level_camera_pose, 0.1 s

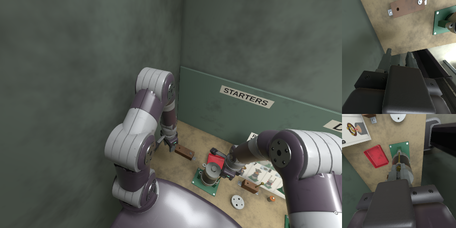R 259 710 229, 1 100 2, -49 2 -87, 12. L -10 713 378, 0 100 -1, 58 0 -81, 42. Base. Camera 935, 0 75 66, 100 0 0
R565677307501600502451502413012 L497678345500600499558500419042 B500500500

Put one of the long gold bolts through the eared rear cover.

R565678307500600501415501448000
